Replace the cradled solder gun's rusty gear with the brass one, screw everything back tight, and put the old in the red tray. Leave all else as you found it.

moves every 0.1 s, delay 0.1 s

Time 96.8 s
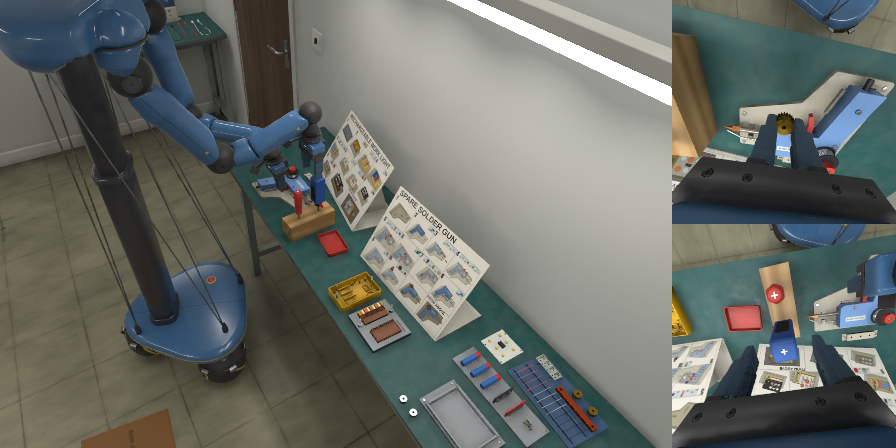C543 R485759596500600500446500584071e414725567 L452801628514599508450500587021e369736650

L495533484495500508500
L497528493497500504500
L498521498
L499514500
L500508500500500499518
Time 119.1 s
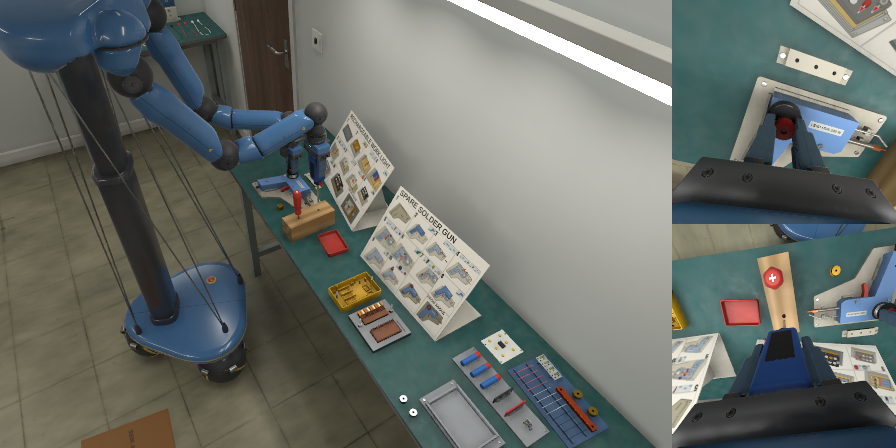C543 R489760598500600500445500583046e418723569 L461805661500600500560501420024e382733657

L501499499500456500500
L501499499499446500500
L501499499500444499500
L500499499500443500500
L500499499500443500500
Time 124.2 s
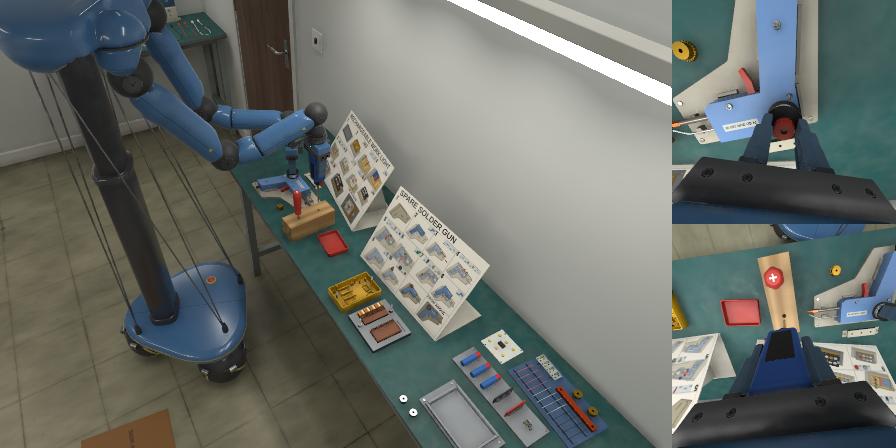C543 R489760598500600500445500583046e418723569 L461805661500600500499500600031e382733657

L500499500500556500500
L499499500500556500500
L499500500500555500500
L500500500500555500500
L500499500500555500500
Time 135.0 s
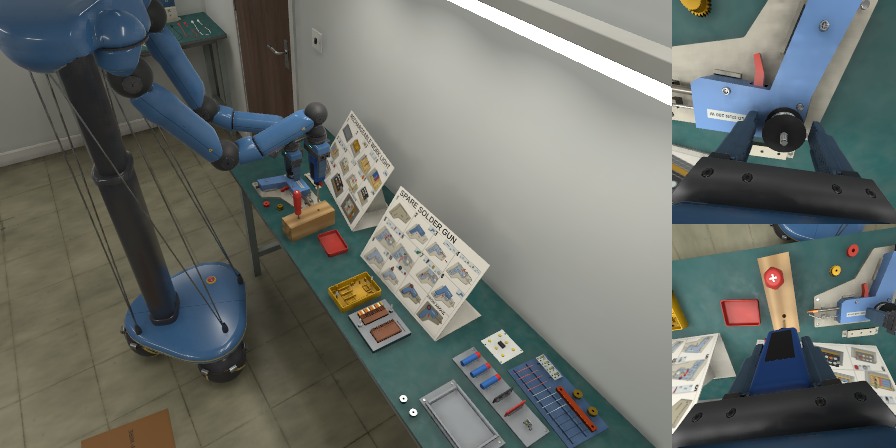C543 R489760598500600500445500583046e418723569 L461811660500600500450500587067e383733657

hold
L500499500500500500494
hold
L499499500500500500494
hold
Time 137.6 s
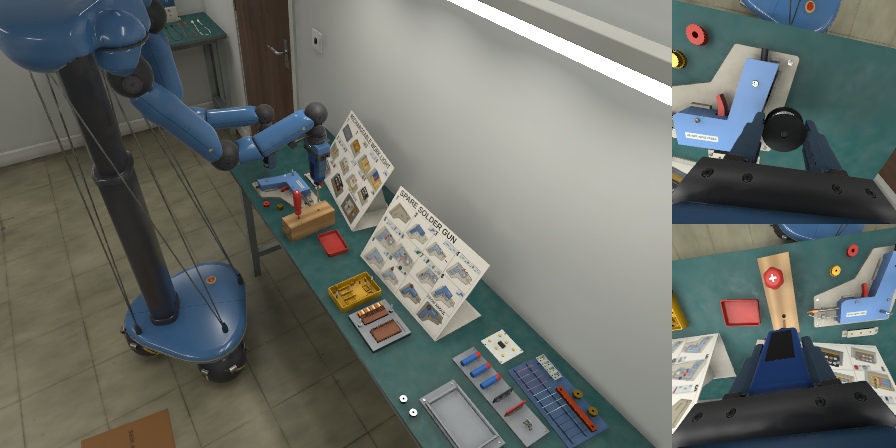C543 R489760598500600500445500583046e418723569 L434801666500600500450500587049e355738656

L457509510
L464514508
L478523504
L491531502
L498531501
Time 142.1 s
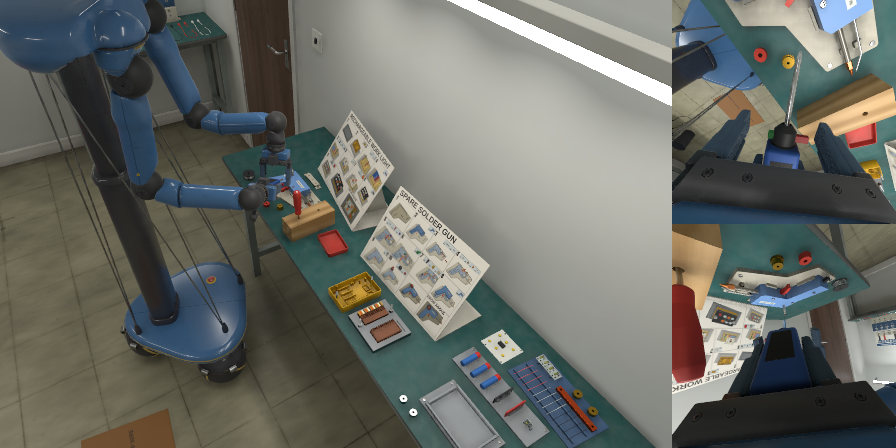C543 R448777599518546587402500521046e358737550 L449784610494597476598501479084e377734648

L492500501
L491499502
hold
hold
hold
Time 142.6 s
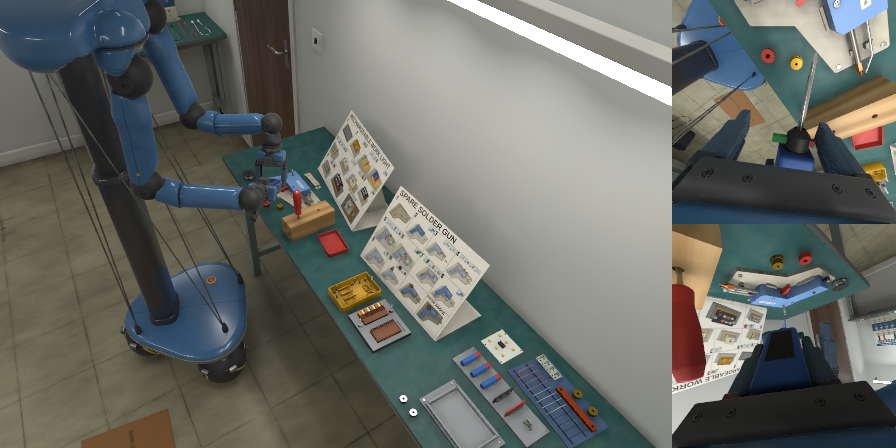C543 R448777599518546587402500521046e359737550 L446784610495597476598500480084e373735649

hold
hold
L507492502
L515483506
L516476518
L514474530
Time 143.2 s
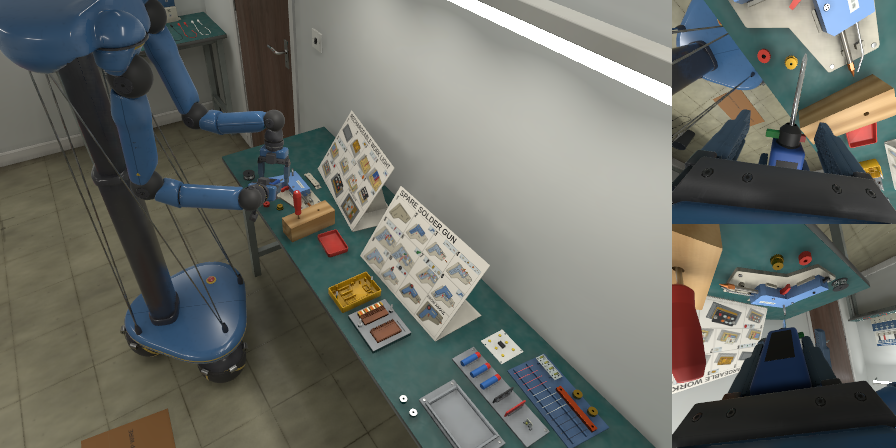C543 R448777599518546587402500521046e359737550 L448782611495597476598500480084e376735649

L512483540
L510494546500500500496
L506501548
R500498502 L502504548500498500500
R503496510494501503500 L494509545499490499500
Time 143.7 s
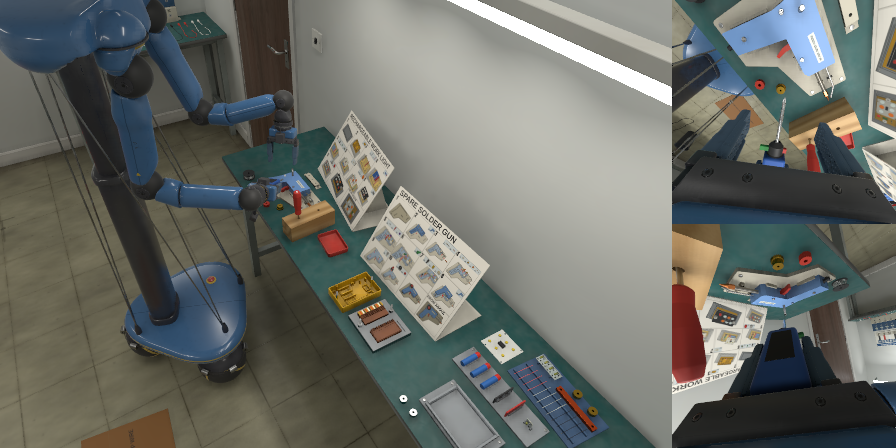C543 R448777599518546587402500521046e359737550 L455774633495597475598500480084e380734654

R507494520486502507500 L487513542498482498500
R510491531479503511500 L481516541498479498500
R512487538474505513500 L479518541497479499500
R514484541472507512500 L478519541496480499500
R515484541471509512500 L479518540496480499500
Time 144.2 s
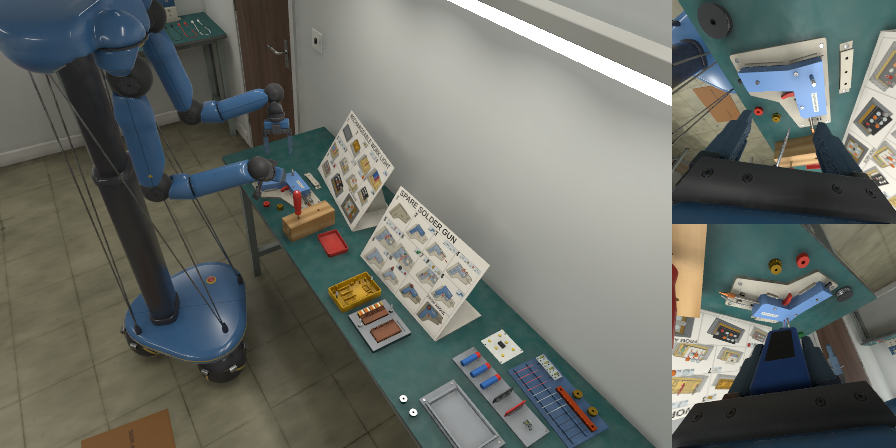C543 R452773612513572568404492526046e369738549 L448781657505596471599498510080e367737659

R515484540471509511500 L479518540496479500500
R514483540471509510500 L479517539495480500500
R513484538471510509500 L483514531496485500500
R511488533473510507500 L488509520497490500500
R507501522483506504500 L494504510499495500500
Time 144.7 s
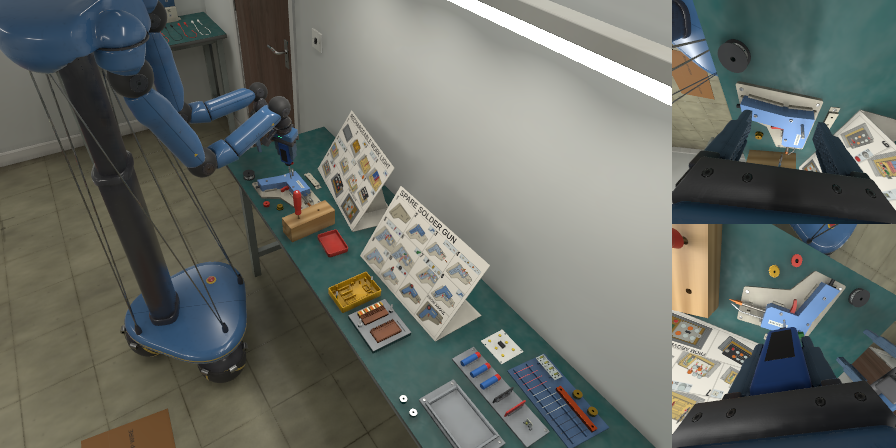C543 R460766634503599516412495547046e400729575 L437790678518592466589500545080e357738658

R503515510494502501500
R501519502
R500514499
R499507499
hold
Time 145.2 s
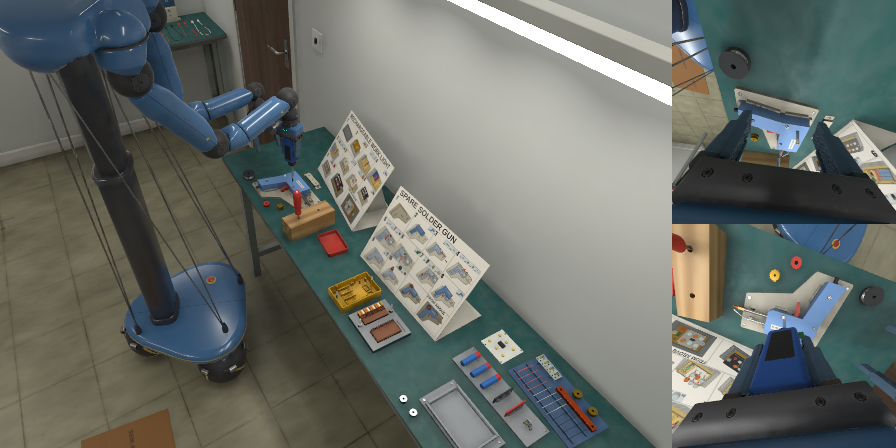C543 R462771641500600500415500553046e406723585 L435792681519592466587500549080e356738658

R500499501
hold
hold
hold
hold
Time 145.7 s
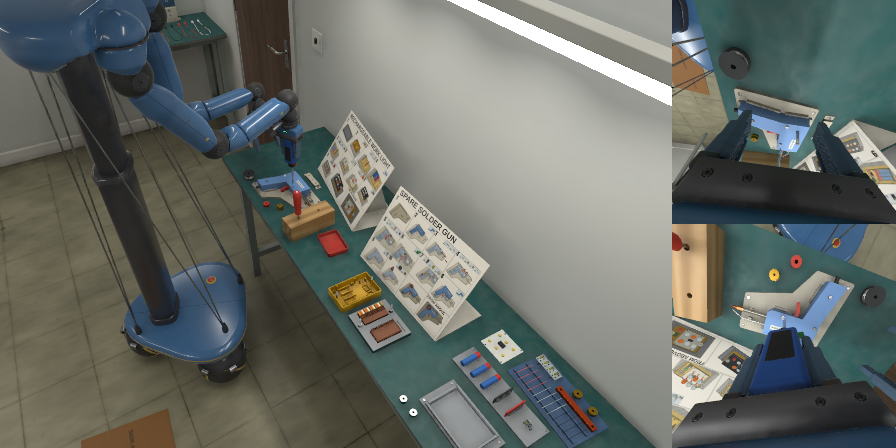C543 R462772641500600500415500553046e406723585 L435792681519592466587500549080e356738658

hold
R500503499 L499500500
R500507499
R500505500
hold
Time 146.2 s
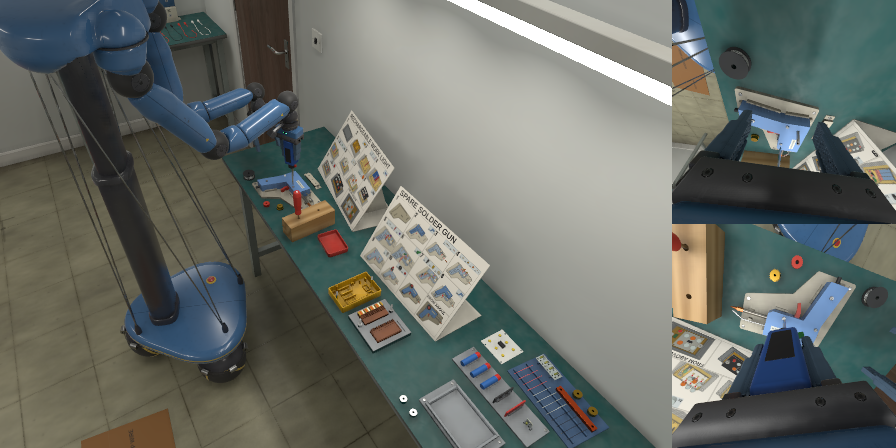C543 R462774641500600500415500553046e406723584 L435792680519592466587500549080e356738658

hold
hold
hold
R499500499
R499502498
R500504499
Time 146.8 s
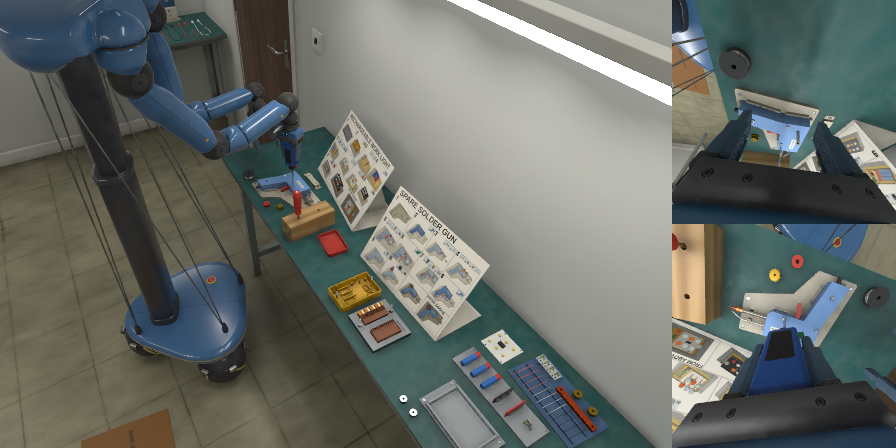C543 R462775641500600500415500553046e406724584 L435792680519592466587500549080e356738658

R500504499
R499505500
R499507500
hold
hold
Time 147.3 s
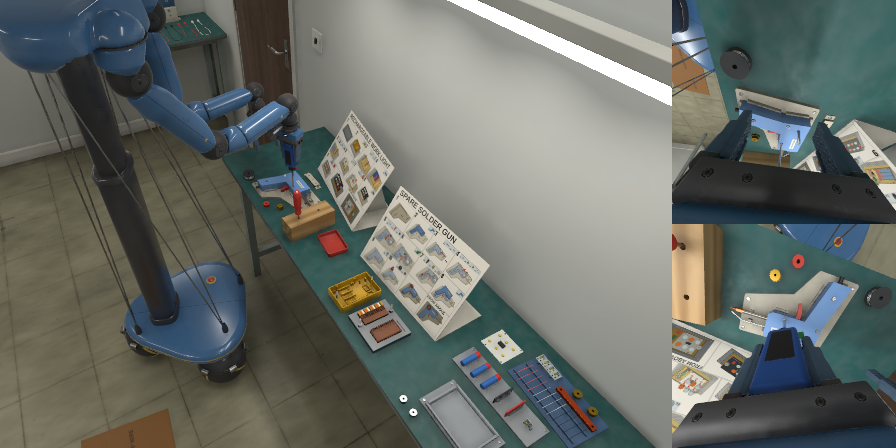C543 R462776640501600500415500553046e406723584 L435791680519592466587500549080e356738658

R500508500
hold
hold
hold
hold
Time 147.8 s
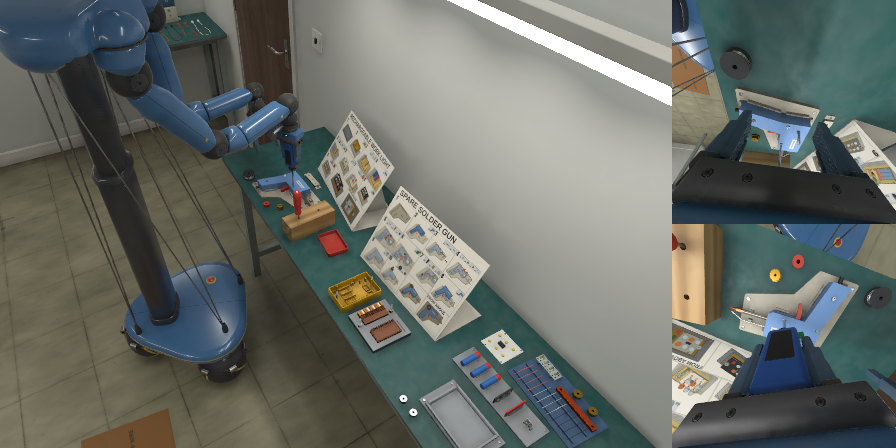C543 R462776641500600500415500553046e406723585 L435792680519592466587500549080e356738658

hold
hold
R500508499
hold
hold
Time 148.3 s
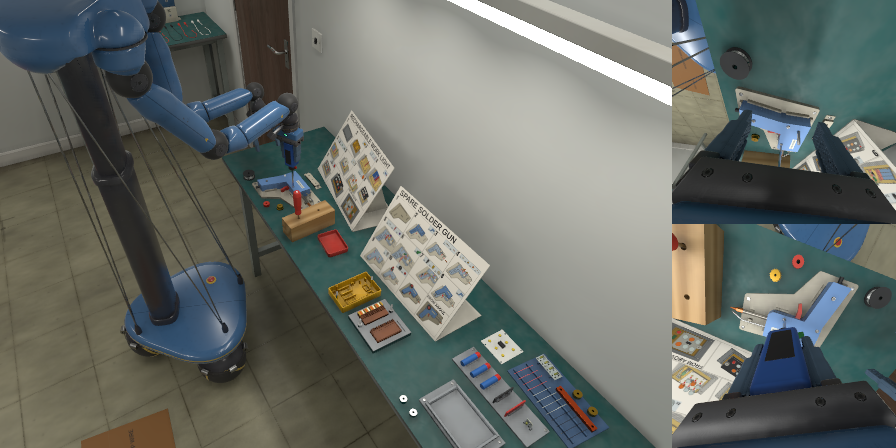C543 R462776641500600500415500553046e406723585 L435791680519592466587500549080e356738658

hold
hold
hold
hold
hold
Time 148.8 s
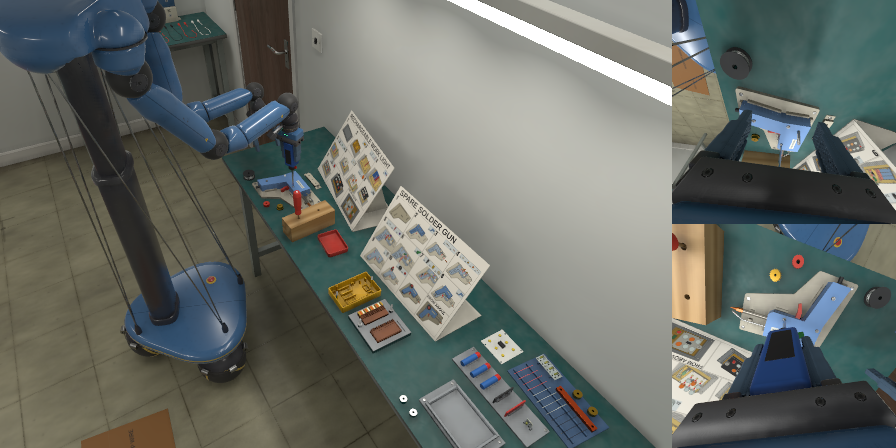C543 R463775640500600500415500553046e406723585 L435791680519592466587500549080e356738658

hold
hold
R499509500
hold
hold
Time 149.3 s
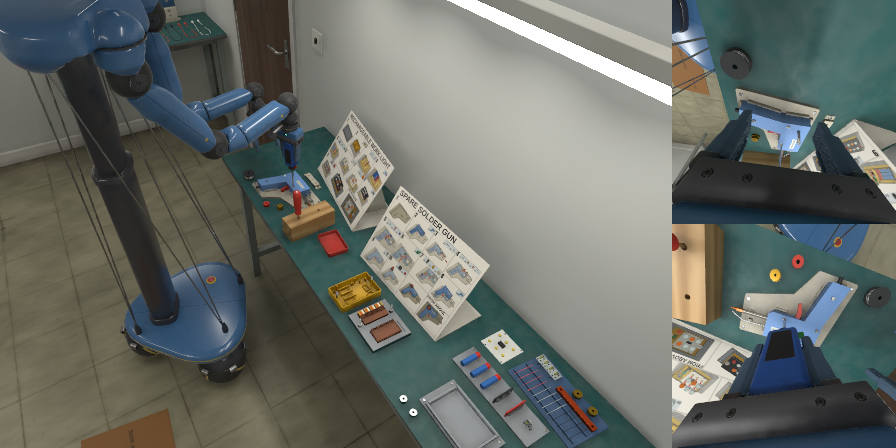C543 R462775641500600500415500553046e406723585 L435791680519592466587500549080e356738658

hold
hold
hold
hold
R500509499
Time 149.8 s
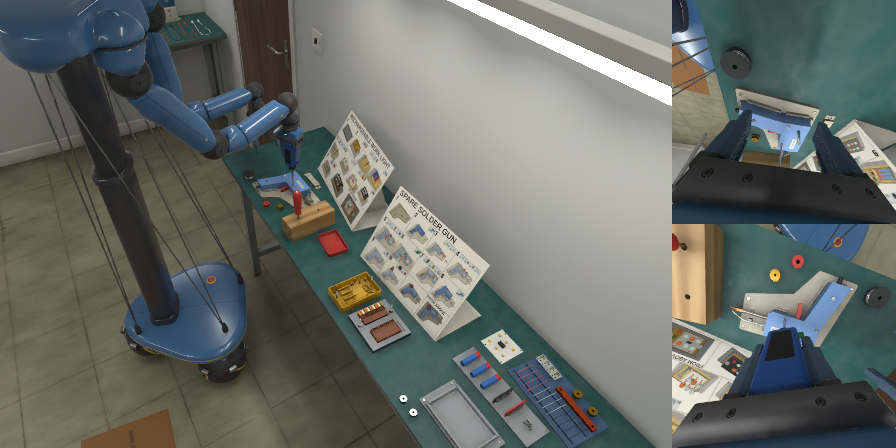C543 R462775641500600500415500553046e406723585 L435791680519592466587500549080e356738658

hold
hold
hold
hold
hold
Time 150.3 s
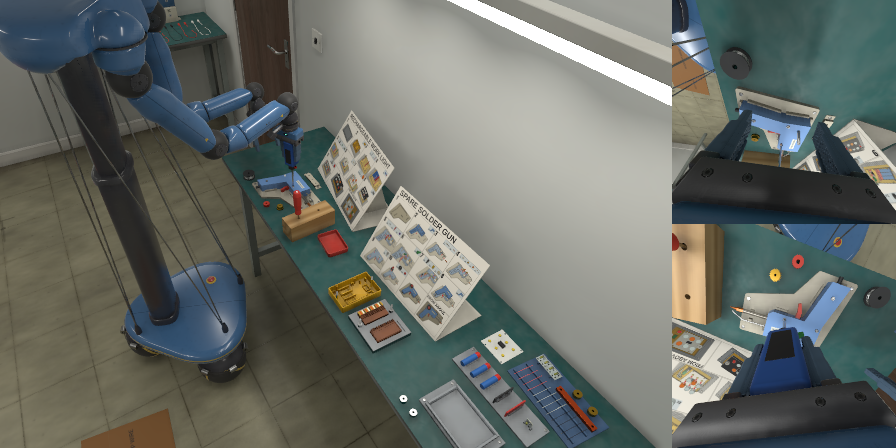C543 R462775641500600500415500553046e406723585 L435791680519592466587500549080e356738658

hold
hold
hold
hold
hold
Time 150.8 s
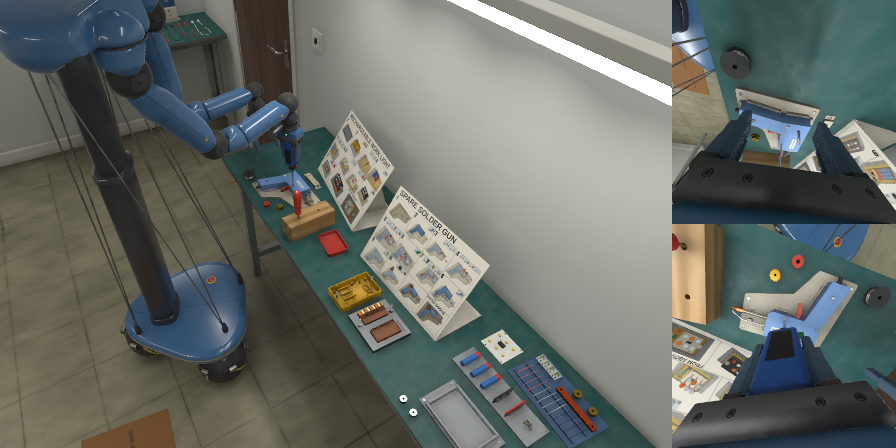C543 R462775641500600500415500553046e406723585 L435791680519592466587500549080e356738658

R500508499
hold
hold
hold
hold
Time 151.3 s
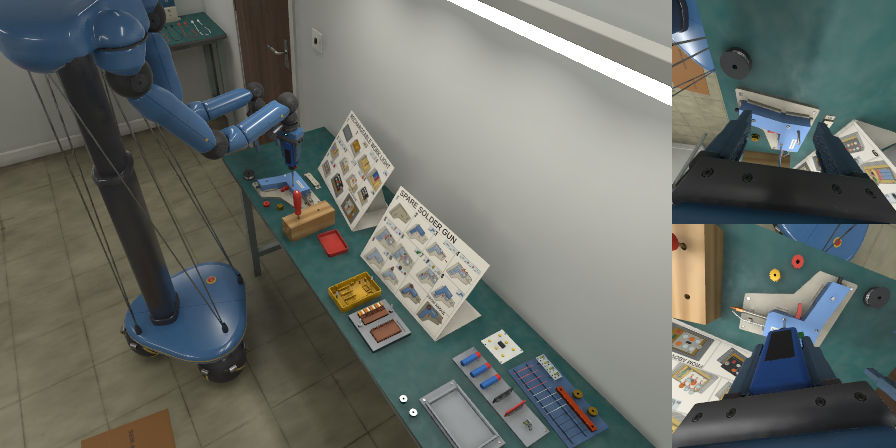C543 R462775641500600500415500553046e406723585 L435791680519592466587500549080e356738658

hold
hold
hold
hold
hold
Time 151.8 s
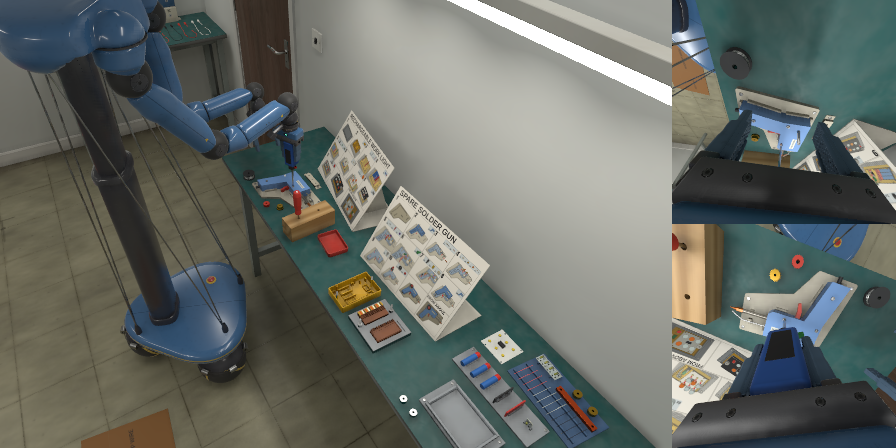C543 R463775641500600500415500553046e406723585 L435791680519592466587500549080e356738658

R499503499
R499498499
R500495500
R499493502
R495491509
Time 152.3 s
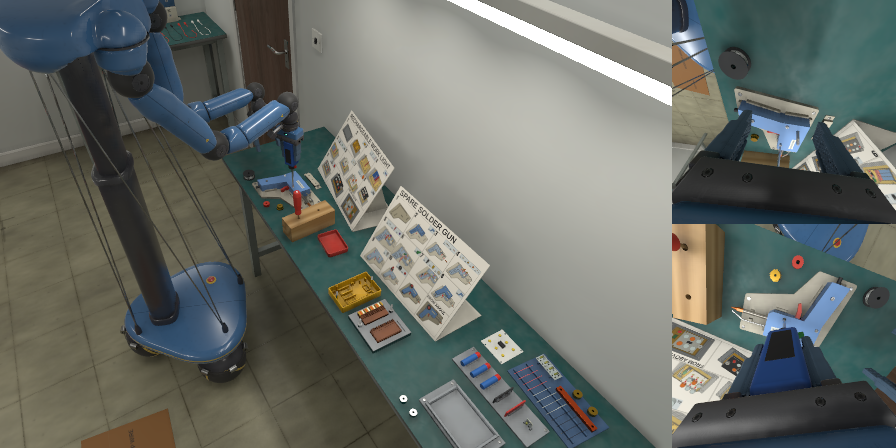C543 R463774641500600500415500553046e406724584 L435792681519592466587500549080e356738658

R489490519
R484493530
R482498537
R483501534
R487502526
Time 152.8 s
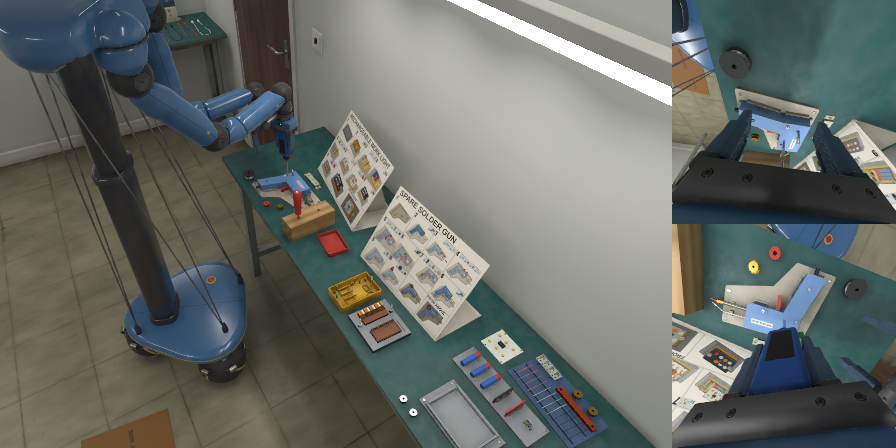C543 R455772655500600500415500552046e405720591 L435792680519592466587500549080e356738658

R493505513
R497507503
R500504499
hold
hold
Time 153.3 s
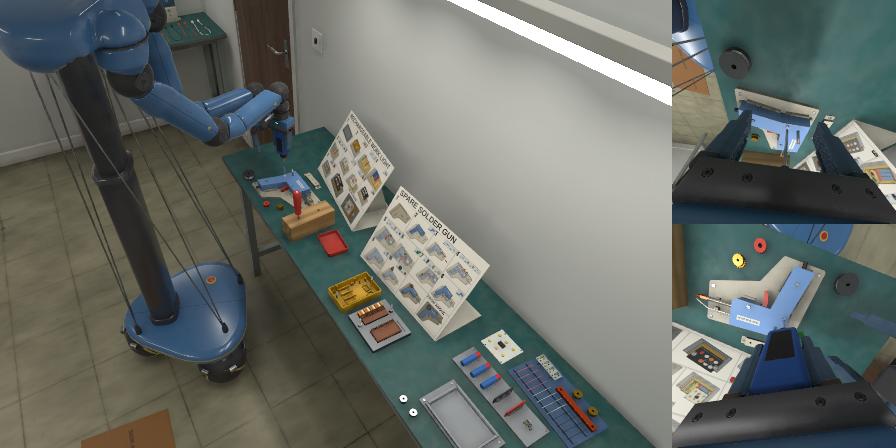C543 R453775659500600500415500553046e405718595 L435792680519592466587500549080e356738658

hold
hold
R499500500
R500502500
R500504500
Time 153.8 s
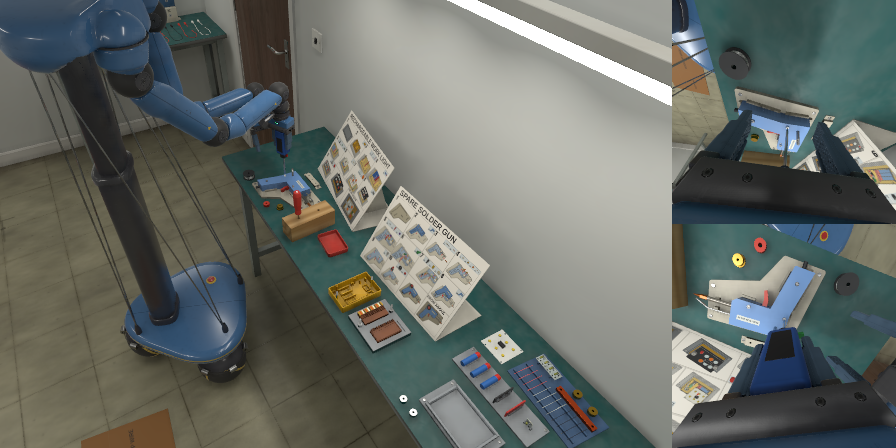C543 R453775660500600500415500553046e405718595 L435792681519592466587500549080e356738658

R500504500
R500505500
R500507500
hold
hold
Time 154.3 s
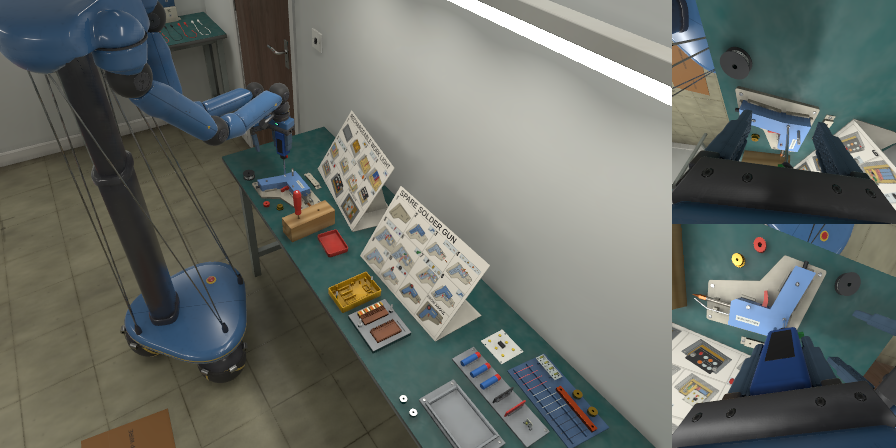C543 R453776660500600500415500553046e405717596 L435791680519592466587500549080e356738658

hold
hold
hold
hold
hold
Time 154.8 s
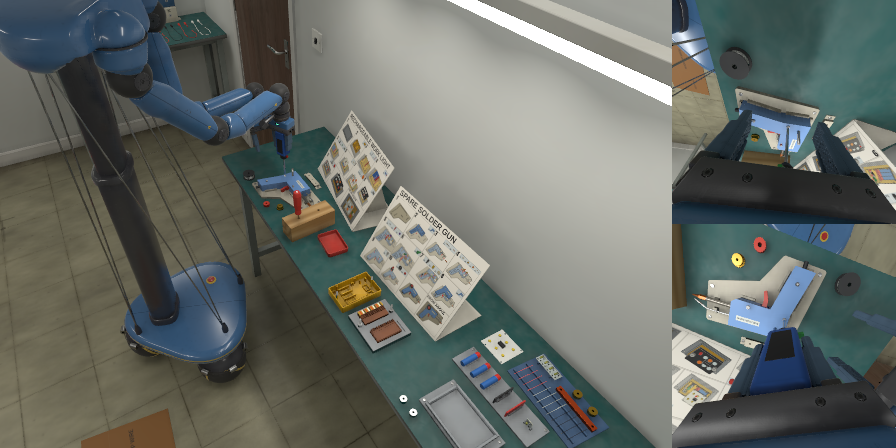C543 R453776660500600500415500553046e405717596 L435792680519592466587500549080e356738658

hold
hold
hold
hold
R500507500
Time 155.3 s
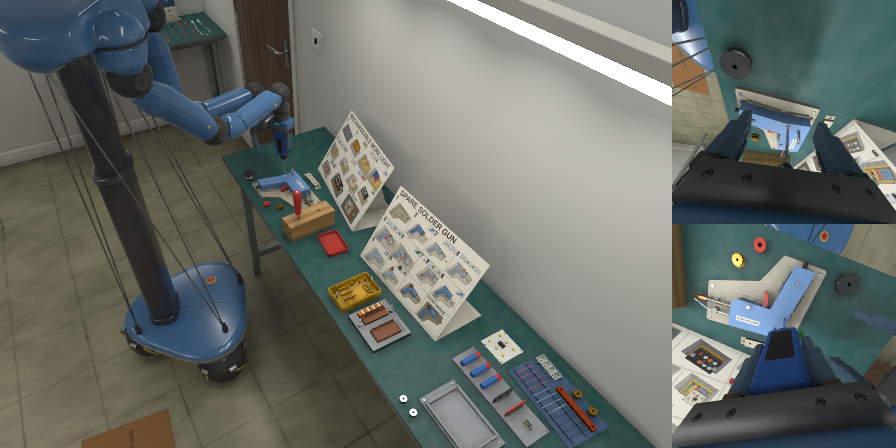C543 R453776660500600500415500553046e405717596 L435791680519592466587500549080e356738658

hold
hold
hold
R500507500
hold
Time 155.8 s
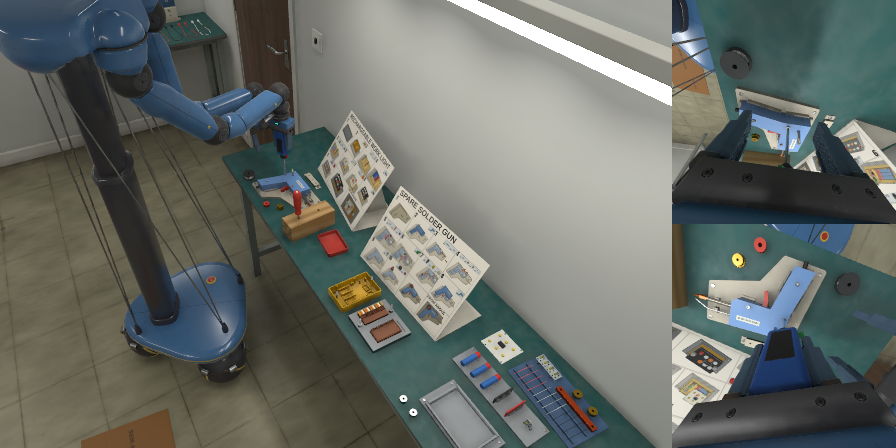C543 R453776660500600500415500553046e405717596 L435791680519592466587500549080e356738658

hold
hold
hold
hold
hold
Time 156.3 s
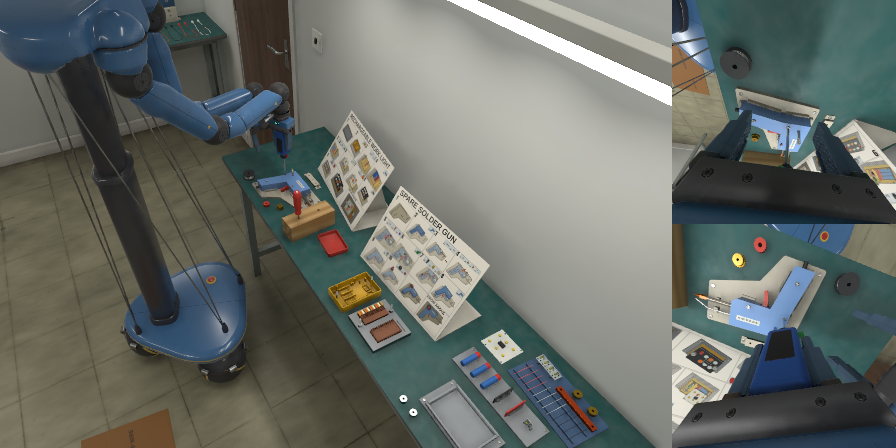C543 R453775660500600500415500553046e405717596 L435791680519592466587500549080e356738658

hold
hold
R500508500
hold
hold
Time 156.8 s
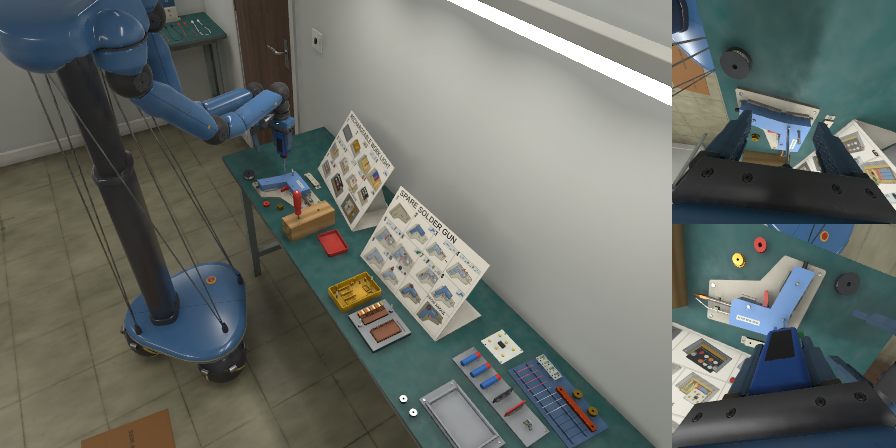C543 R453775660500600500415500553046e405717596 L435791680519592466587500549080e356738658

hold
R500508499
hold
hold
hold
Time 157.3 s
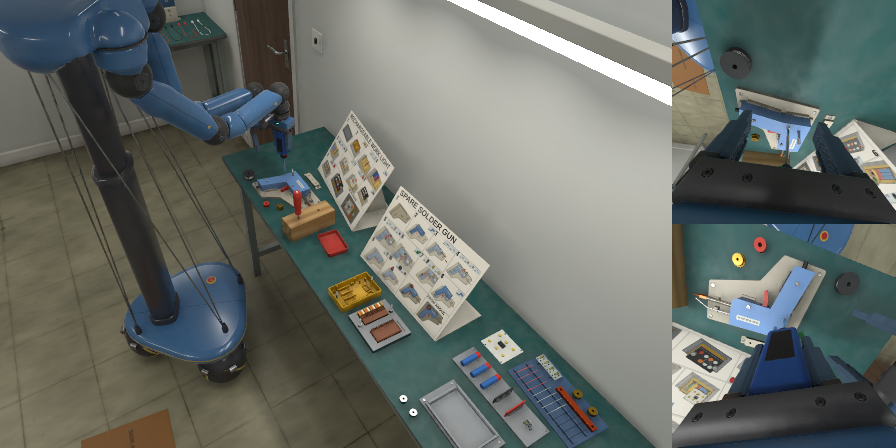C543 R453775660500600500415500553046e405717596 L435791680519592466587500549080e356738658

hold
hold
hold
hold
R500507499
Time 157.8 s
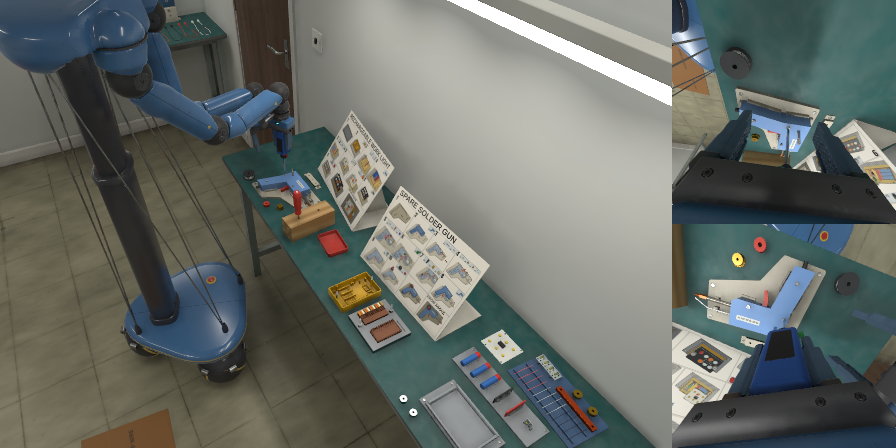C543 R453775660500600500415500553046e405717596 L435791680519592466587500549080e356738658

hold
hold
hold
hold
hold
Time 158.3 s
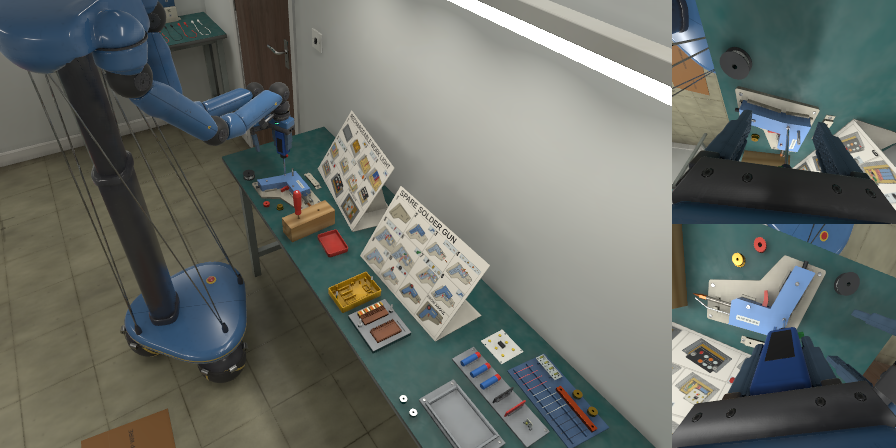C543 R453775660500600500415500553046e405717596 L435791680519592466587500549080e356738658

R499506500
R499502500
R500498499
R500495499
R499492499
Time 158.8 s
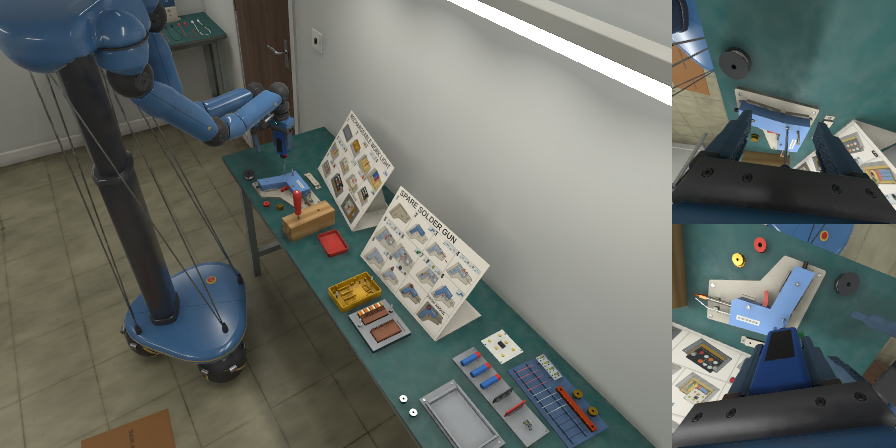C543 R453775660500600500415500553046e405718595 L435792681519592466587500549080e356738658

R491490496
R481490491
R471494485
R465499481
R467502483
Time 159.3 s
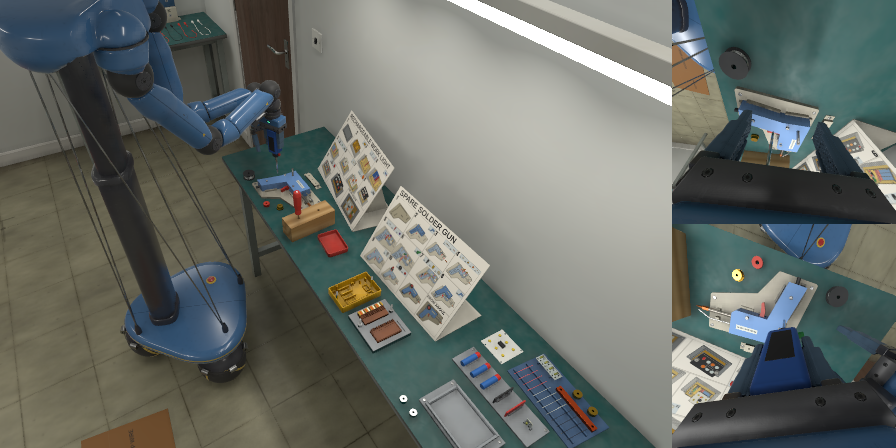C543 R443771655500600501415500553046e399723591 L435792681519592466587500549080e356738658

R475503487
R487506493
R496508498
R500505501
hold
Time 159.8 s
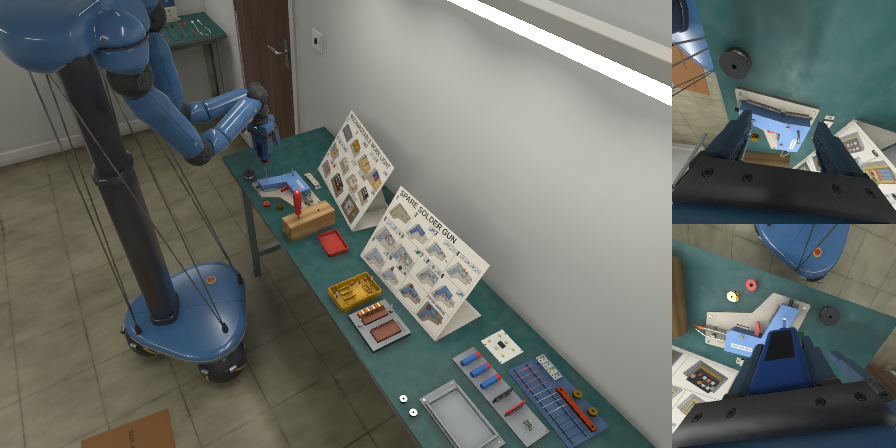C543 R434774650500600500415500553046e392729583 L435792680519592466587500549080e356738658

hold
hold
hold
R500500499
R500502499
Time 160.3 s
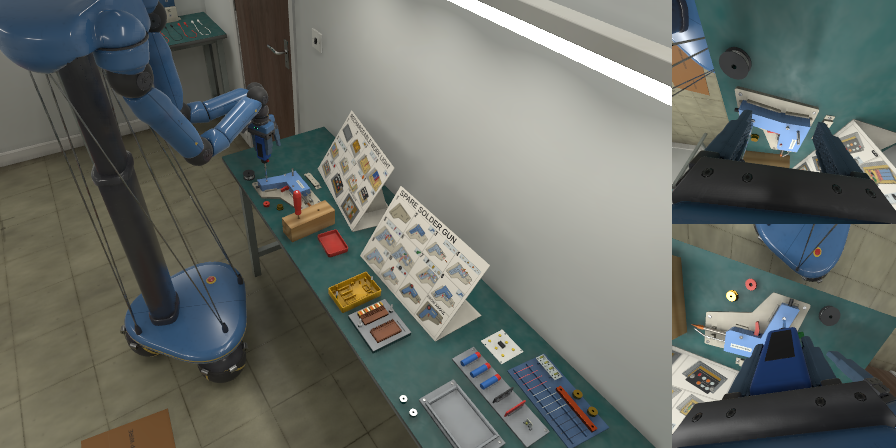C543 R435775650500600500415500553046e392729583 L435792680519592466587500549080e356738658

R500504499
R500505499
R499505500
R499507500
hold
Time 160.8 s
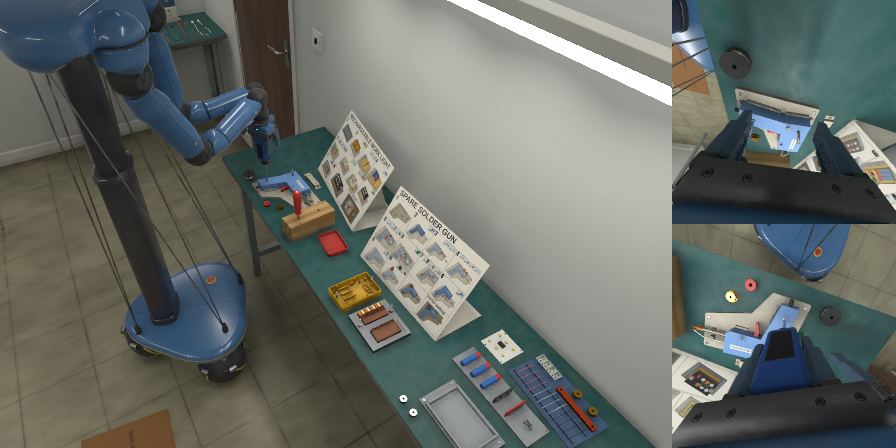C543 R434776650500600500415500553046e392729583 L435791680519592466587500549080e356738658

hold
hold
hold
hold
hold
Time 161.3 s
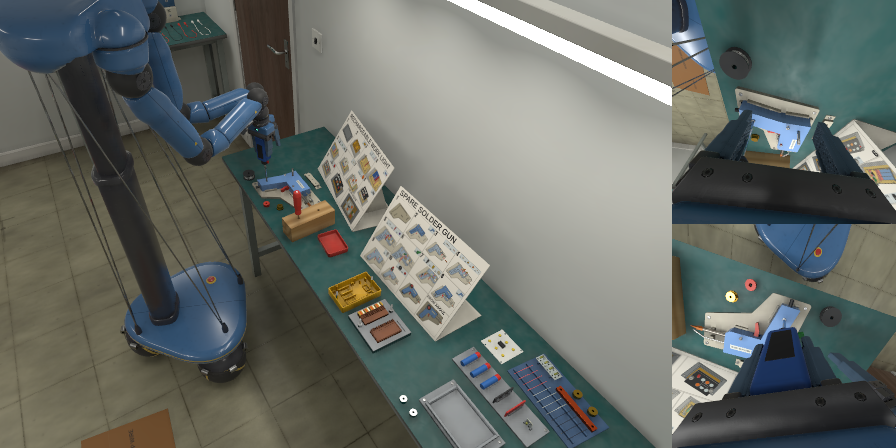C543 R435776650500600500415500553046e392729583 L435792680519592466587500549080e356738658

hold
hold
hold
hold
R500507499
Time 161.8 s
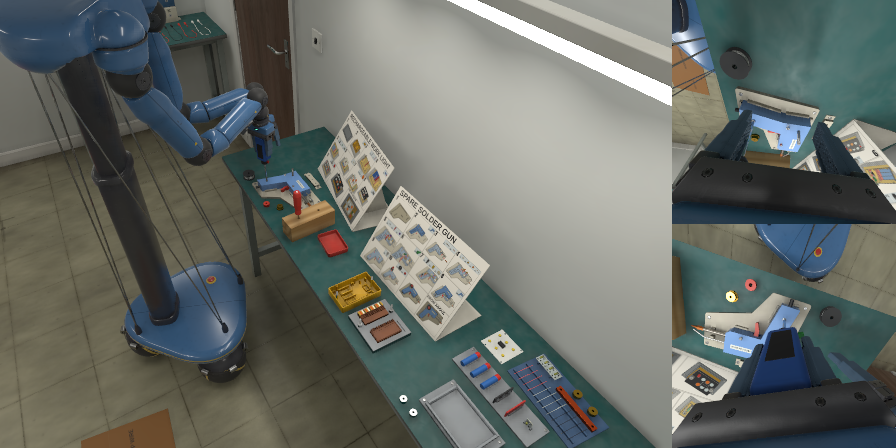C543 R434776650500600500415500553046e392729583 L435792680519592466587500549080e356738658

hold
R500507499
hold
hold
hold
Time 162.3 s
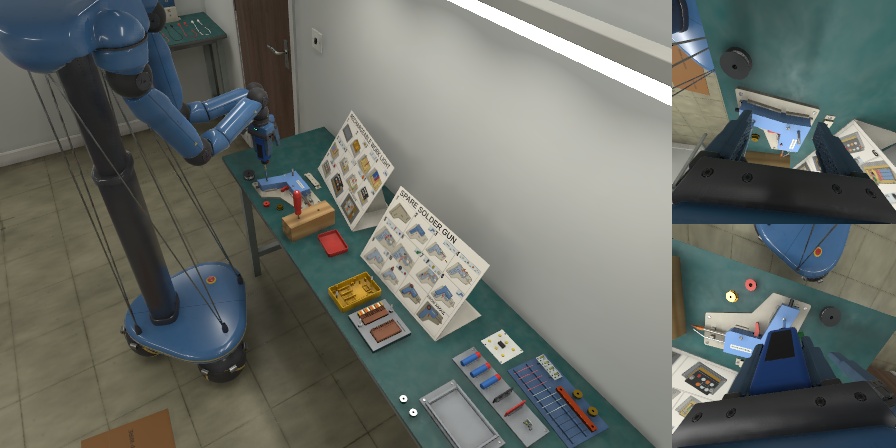C543 R435776650500600500415500553046e392729583 L435791680519592466587500549080e356738658

hold
hold
hold
R500507499
hold
